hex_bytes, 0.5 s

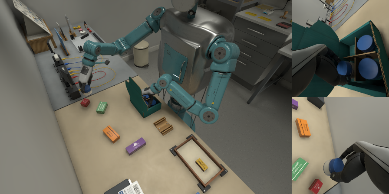R -335 626 630, -25 97 7, -29 0 -96, 27, tips 15 17 124, 16 76 125, 6 44 63. L -9 760 624, -8 97 -24, 94 0 -33, 28, tips 16 -17 124, 15 -75 125, 6 -45 63. Base. Camera 835, 0 74 67, 100 0 0

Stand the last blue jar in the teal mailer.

800800800800800800DFD80080080080080080080080080084E805936800800800DDA800800800800800800800800800800800800
